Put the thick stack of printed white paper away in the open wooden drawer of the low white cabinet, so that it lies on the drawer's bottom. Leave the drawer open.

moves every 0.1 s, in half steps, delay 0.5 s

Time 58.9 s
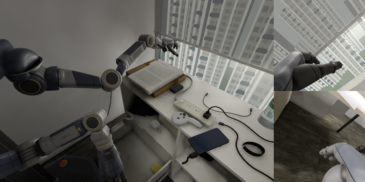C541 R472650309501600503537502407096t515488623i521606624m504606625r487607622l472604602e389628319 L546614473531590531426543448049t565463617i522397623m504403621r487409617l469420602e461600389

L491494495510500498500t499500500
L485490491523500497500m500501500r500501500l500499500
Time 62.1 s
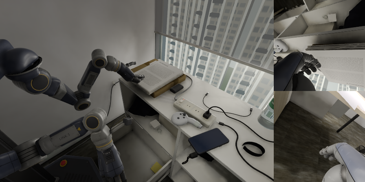C541 R472650309501600503537502407096t515488623i521606624m504606625r487607622l472604602e389628319 L490617427568517571476413543064t515491624i521410626m504412625r488413621l472411609e406644400

L483520490512508513500t500499500m499500500
hold
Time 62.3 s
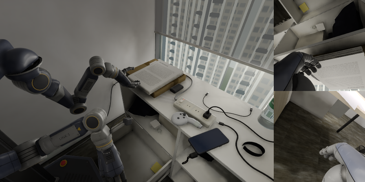C541 R472650309501600503537502407096t515488623i521606624m504606625r487607622l472604602e389628319 L485623423572514568491405529062t515491624i521412626m504415625r488414621l472413610e400648394

L497500499500500500500m500499500
hold
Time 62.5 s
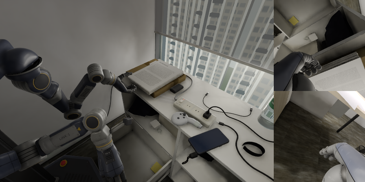C541 R472650309501600503537502407096t515488623i521606624m504606625r487607622l472604602e389628319 L481629421575514565504401517060t515490624i521415626m504417625r488416621l472414609e395651385

hold
L505504507r500501500l500501500
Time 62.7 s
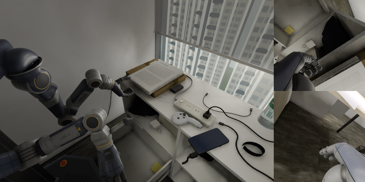C541 R472650309501600503537502407096t515488623i521606624m504606625r487607622l472604602e389628319 L479632420577514562509401511057t515489625i521417626m504417625r488417621l472415609e393652382

L513512512t500494500i500503500m500502500r500503500l500503500
L520520518t500498500m500503500
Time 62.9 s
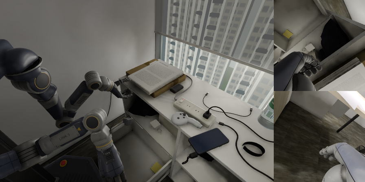C541 R472650309501600503537502407096t515488623i521606624m504606625r487607622l472604602e389628319 L478633419577514562511401509056t515488624i521417626m504417625r488417621l472415609e392652380

L524524522500502500500t500490499i500505499r500503500l500503500
L527520524t500499500i500503500m500503500
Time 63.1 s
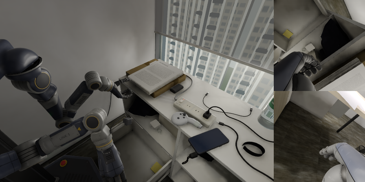C541 R472650309501600503537502407096t515488623i521606624m504606625r487607622l472604602e389628319 L478633419577514562511401509057t515489624i521417626m504417625r488417621l472415609e392652380

L526516522t500492499i500504499m500503499r500502500l500502500
L526508522t500502500i500501500m500502500
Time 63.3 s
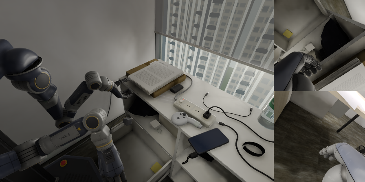C541 R472650309501600503537502407096t515488623i521606624m504606625r487607622l472604602e389628319 L479634420577514562511401509057t515489624i521417626m504417625r488417621l472415609e392652380

L525502520t500501500m499500500r499502500l500502500
L525500518i500500501m500501500
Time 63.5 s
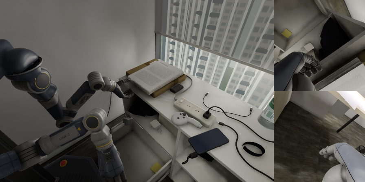C541 R472650309501600503537502407096t515488623i521606624m504606625r487607622l472604602e389628319 L482636422577514562511401509052t515486625i521419626m504419625r488419622l472418609e392652381

L525500518t500499500i500503500m500503500r500503500l500503500
L525498520t500493500m500502500r500503500
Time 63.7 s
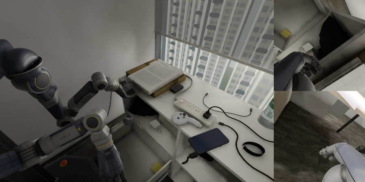C541 R472650309501600503537502407096t515488623i521606624m504606625r487607622l472604602e389628319 L485639425578514561511401509046t515482624i521422625m504421625r488420622l472419609e393651384

L523498519t500497500i500503500m500503500r500503500
L519500514t500496500i500504500m500505500r500505500l500504500
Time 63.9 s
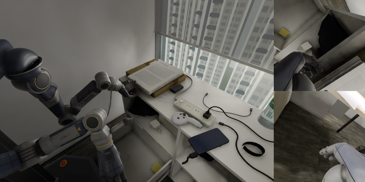C541 R472650309501600503537502407096t515488623i521606624m504606625r487607622l472604602e389628319 L488639428578514561511401509044t515481624i521423625m504422625r488421622l472420609e395650387

L513500510t500497500i500504500r500505500l500504500
L506498504i500504500m500505500r500505500l500504500
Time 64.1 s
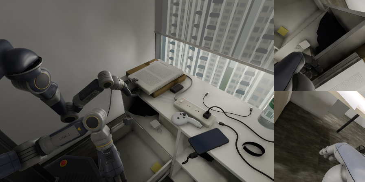C541 R472650309501600503537502407096t515488623i521606624m504606625r487607622l472604602e389628319 L491640430578515561511401509045t515483624i521423625m504422625r487422622l472421609e397649391

Lt500492499i500504500m500502500l500503500
L501496502t502478493i499512497m500507498
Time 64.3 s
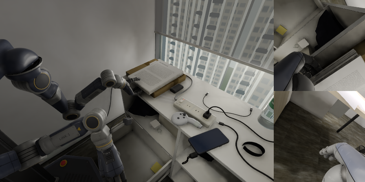C541 R472650309501600503537502407096t515488623i521606624m504606625r487607622l472604602e389628319 L494640432578514561511401509040t515479624i521425625m504424625r487424622l472423609e399648394

Lt502474491i499514496m500508498r500504499l500505500
Lt503470487i499519494m500511497r501505499
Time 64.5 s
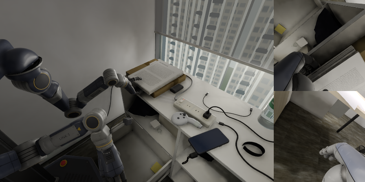C541 R472650309501600503537502407096t515488623i521606624m504606625r487607622l472604602e389628319 L495640433578515561511401509037t515478624i521427625m504426625r487426622l472424609e399648395

Lt504467483i499523492m501511497r501507498
Lt505465482i500525491m501513496l501503499
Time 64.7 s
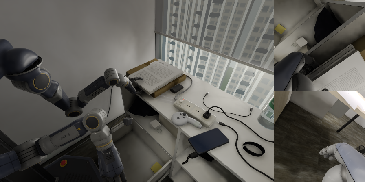C541 R472650309501600503537502407096t515488623i521606624m504606625r487607622l472604602e389628319 L496640434578515561512401509032t515476624i521430625m504428625r487430622l472427609e400647395

Li500525491
Lm500513496
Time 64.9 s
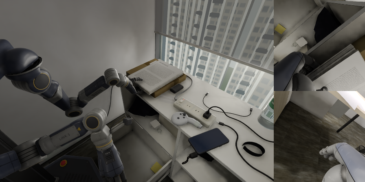C541 R472650309501600503537502407096t515488623i521606624m504606625r487607622l472604602e389628319 L496640434578515561512401509023t516469623i521432625m504429625r487430622l472428609e400647395

Lt504465481
hold
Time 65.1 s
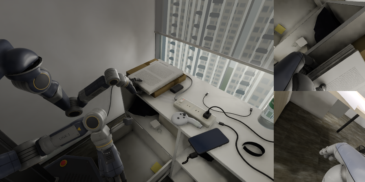C541 R472650309501600503537502407096t515488623i521606624m504606625r487607622l472604602e389628319 L496640434578515561512401509018t516465622i521433625m504432624r488431621l472430609e400647395

hold
R497492499e500492500 L500486500e500490504
R497478499e500478500 L500474500e500478504
R499464498e500464500 L497458499e500464504
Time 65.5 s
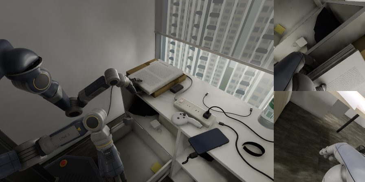C541 R472650309501600503537502407096t515488623i521606624m504606625r487607622l472604602e389628319 L496640434578515561512401509018t516465622i522433625m504432624r488432621l472430609e400647395

R499454498e503456501 L497448499e502456506
R497446499e503452503 L497438499e506452508
R497446499e503454503 L497438497e505454507
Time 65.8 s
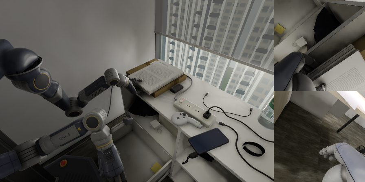C541 R472650309501600503537502407096t515488623i521606624m504606625r487607622l472604602e389628319 L496640434578515561512401509018t516465622i522433625m504432625r488432621l472430609e400647396

R497454497e503456501 L497446497e501458502
R497460497e500460500 L497452497e499460498
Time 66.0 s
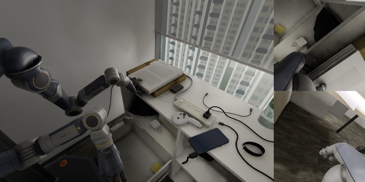C541 R472647309501600503537502407096t515488623i521606624m504606625r487607622l472604602e389624319 L496638434578515561512401509018t516465622i522433625m504432625r488432621l473430609e400643396

R497460497e500460500 L497454499t505463480m501511497l500502500e498460496
R497460499e502460499 L497454499502500495500e496460495
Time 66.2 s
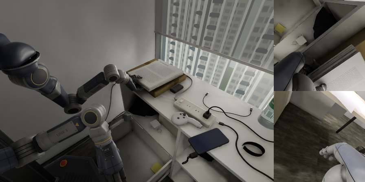C541 R472643309501600503537502407096t515488623i521606624m504606625r487607622l472604602e390621319 L496634434578515561512401509018t516466622i522433625m504433624r488432621l473431609e400640396

R497460499e502458499 L497454497e497460497
R497458497e503458501 L497452497e499460498
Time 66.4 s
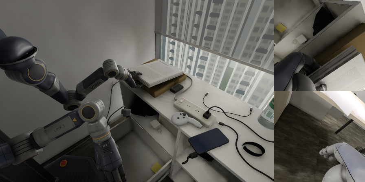C541 R472636309501600503537502407096t515488623i521606624m504606625r487607622l472604602e390614320 L496626434578516561512401510018t516466623i522434625m504433624r488433621l473432609e401633398

R497460497e501458502 L497452497t504462479r500503500l500501500e500462496
R497462497e500460500 L497456497e500464494
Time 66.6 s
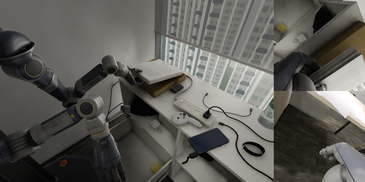C541 R472632309501600503537502407096t515488623i521606624m504606625r487607622l472604602e390612320 L496623434578516561513401510018t516466623i522434625m504433624r488433621l473433609e401631398

R497470499e501464497 L497464497e495466489
R497482499e500476496 L497476499e493476488
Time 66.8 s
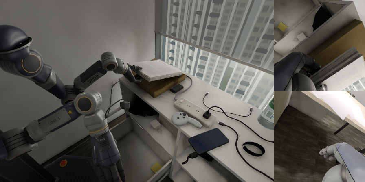C541 R472627309501600503537502407096t515488623i521606624m504606625r487607622l472604602e390605319 L496617434578516561512401510019t516467623i522434625m505433624r488433621l473434609e401624398

Re499490498 Le493494488
hold
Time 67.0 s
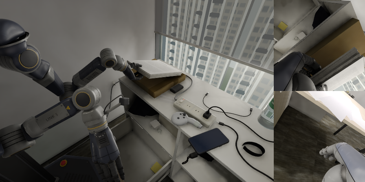C541 R472622309501600503537502407096t515488623i521606624m504606625r487607622l472604602e390601320 L496613434578516561512401510019t516467623i522434625m505433624r488433621l473434609e401619398

hold
hold
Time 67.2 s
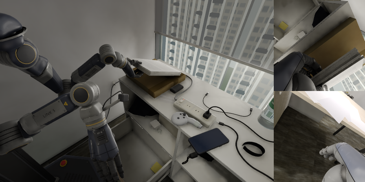C541 R472619309501600503537502407096t515488623i521606624m504606625r487607622l472604602e390597319 L496609434578517560513401511020t516468623i522433625m505433624r488433621l473435609e401615398

L497488497
L499482498501498497500
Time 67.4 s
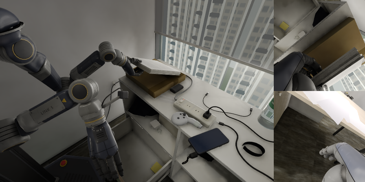C541 R472617309501600503537502407096t515488623i521606624m504606625r487607622l472604602e389596319 L496608434578517560513401511020t517468623i522433625m505432624r488433621l473435609e400614397

L500472500497498503500t504461478r500504499l500501500
L502462504493500509500
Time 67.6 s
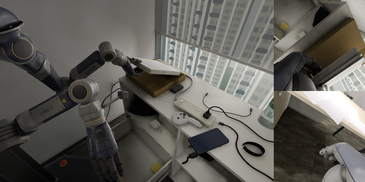C541 R472618309501600503537502407096t515488623i521606624m504606625r487607622l472604602e389596319 L496608434578517561513402511020t516467623i522433625m505432624r488433621l473435609e400614397

L502454504489500515500
L503448503486500519500
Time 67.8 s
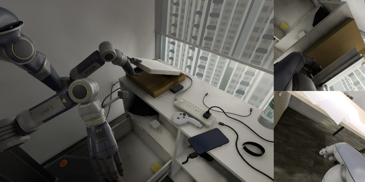C541 R472618309501600503537502407096t515488623i521606624m504606625r487607622l472604602e389596319 L496608434578517561513402511020t516467623i522433625m505432624r488433621l473435609e400614397

L505444502484500519500
L503440503483500522500e561426555
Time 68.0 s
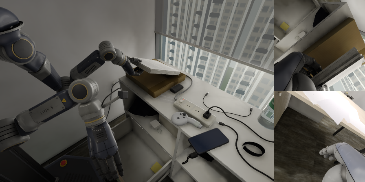C541 R472617309501600503537502407096t515488623i521606624m504606625r487607622l472604602e389596319 L497607434577520561515402513020t516467623i522433625m505432624r488433621l473435609e403612401

L503438503481500523500e555412560
L505436502481500523500e536390572
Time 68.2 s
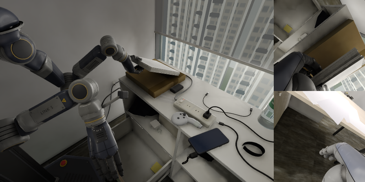C541 R472617309501600503537502407096t515488623i521606624m504606625r487607622l472604602e389596319 L497604435576525560520403516020t516467623i522433625m505432624r488433621l473436609e406610404

L505438502481500523500e519370579
L500438506482500525500e512364566
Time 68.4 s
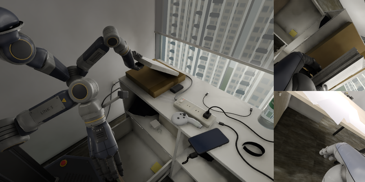C541 R472617309501600503537502407096t515488623i521606624m504606625r487607622l472604602e389596319 L498599435573538557530408524019t516467623i522433625m505433624r488433621l473436609e416601413

L500438506482500525500e514370544
R498498496 L500434504483498522500e516368528
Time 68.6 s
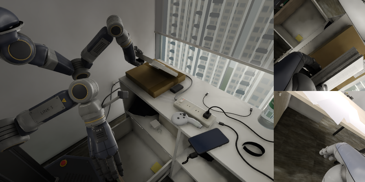C541 R472617309501600503537502407096t515488623i521606624m504606625r487607622l472604602e389596319 L498593436568550553539413531019t517467623i522433625m505433625r488433621l473436609e422592419

L497432499484496519500e513370516
Re505504502 L487432495486492514500e503386507
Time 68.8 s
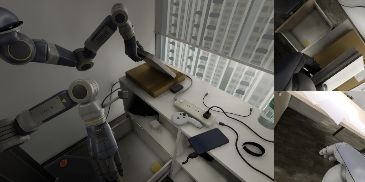C541 R472617309501600503537502407096t515488623i521606624m504606625r487607622l472604602e389596319 L499589436565558550545418536019t517467623i522433625m505433625r488433621l473436609e424585424

L473438487489486511500e491408504
L457452479492478507500e475432508
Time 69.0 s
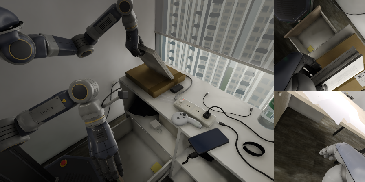C541 R472617309501600503537502407096t515488623i521606624m504606625r487607622l472604602e389596319 L500583437556570544555429543019t517467623i522433625m505433625r488433621l473436609e426564433

L446466473494472502500e467458514
L439478467498466501500e455468516
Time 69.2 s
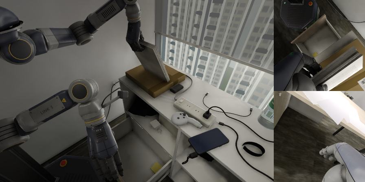C541 R472618309501600503537502407096t515488623i521606624m504606625r487607622l472604602e389596319 L500577437548579539561438549020t517467623i522433625m505433625r488434621l473436609e428550435

L434486465500464500500e444464516
L431492463499462498500e439466514
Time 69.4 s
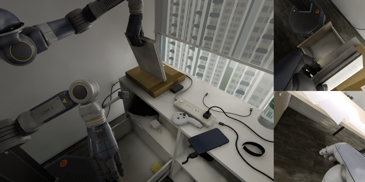C541 R472617309501600503537502407096t515488623i521606624m504606625r487607622l472604602e390596319 L498571436542584536563445555019t517467623i522433625m505433625r488434621l473436609e427540435

L433494463499462498500e444482512
L435500464500462500500e453498511
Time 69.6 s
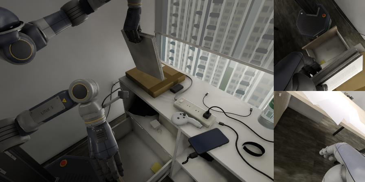C541 R472617309501600503537502407096t515488623i521606624m504606625r487607622l472604602e389596319 L495568435537586536561448560019t517467623i522433625m505433625r488434621l473436609e425537436

L441510466500462500500e452496509
L444520469499462498500e448492506
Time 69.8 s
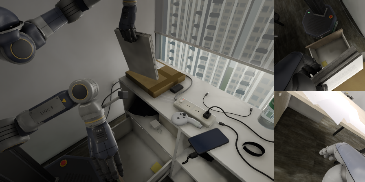C541 R472617309501600503537502407096t515488623i521606624m504606625r487607622l472604602e389596319 L487567431530587540551450570019t517467623i522433625m505433625r488434621l473436609e416532439

L447526470499462498500e450492503
L448532469500462500500e453496502
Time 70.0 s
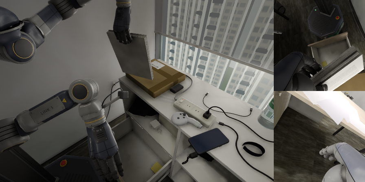C541 R472618309501600503537502407096t515488623i521606624m504606625r487607622l472604602e389596319 L479567427524587543541451577019t517467623i522433625m505433625r488434621l473436609e409530440

L451534470502464499500e456506503
L451536470501464497500e457508500
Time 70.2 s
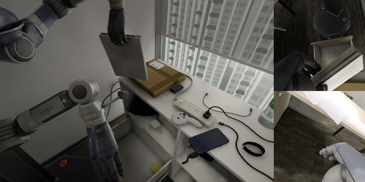C541 R472617309501600503537502407096t515488623i521606624m504606625r487607622l472604602e389596319 L474567425519587545532451581019t517467623i522433625m505433625r488434621l473436609e407530441

L452538472499462498500e460522501
L457544474500464500500
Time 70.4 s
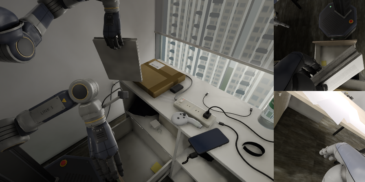C541 R472618309501600503537502407096t515488623i521606624m504606625r487607622l472604602e389596319 L467572421510588547517452586019t517467623i522433625m505433625r488434621l473436609e398529442

L466550479500468500500
L475564486502470499500
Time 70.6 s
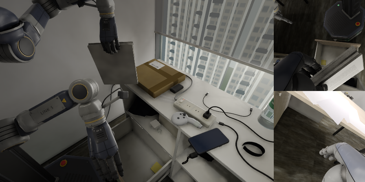C541 R472617309501600503537502407096t515488623i521606624m504606625r487607622l472604602e390596319 L462575419505588547508453588019t517467623i522433625m505433625r488434621l473436609e395529442

L484576492502472499500e489534500
Re499498503 L493588494502474499500e499524503
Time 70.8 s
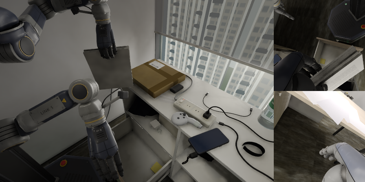C541 R472617309501600503537502407096t515488623i521606624m504606625r487607622l472604602e390596319 L456581415497588547492453588019t517467623i522433625m505433625r488434621l473436609e387532442

L499596498502476499500e504526500
Re502506504 L501600502500478500500e512542502
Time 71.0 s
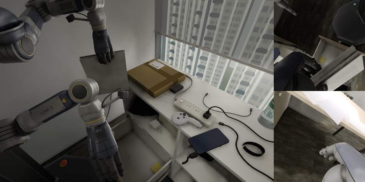C541 R472617309501600503537502407096t515488623i521606624m504606625r487607622l472604602e390596319 L451587413491589546481454586019t517467623i522433625m505433625r488434621l473436609e384536443

L503596501500478500500e513546499
L503590501502480499500e516546498
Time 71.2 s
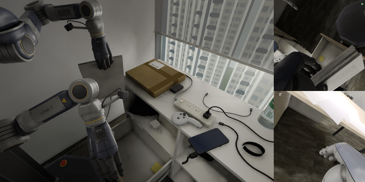C541 R472617309501600503537502407096t515488623i521606624m504606625r487607622l472604602e390596319 L449593412487589545473454584019t517467623i522433625m505433625r488434621l473436609e382538443

L502580499502482499500e514544497
L502562499502484499500e511538495
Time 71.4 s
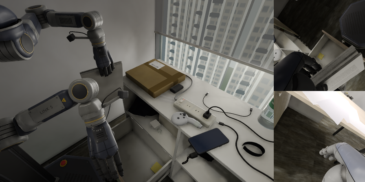C541 R472617309501600503537502407096t515488623i521606624m504606625r487607622l472604602e389595319 L449603412483589543465454581019t517467623i522433625m505433625r488434621l473436609e381541443

L499542498502488499500t502461477r500503500l500501500e511526495
L498518496
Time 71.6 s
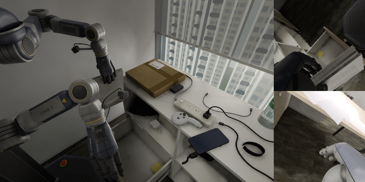C541 R472617309501600503537502407096t515488623i521606624m504606625r487607622l472604602e389596319 L449618412478589540456454577019t517467623i522433625m505433625r488434621l473436609e382549443

hold
L499490498503500501500r501505499l500501500
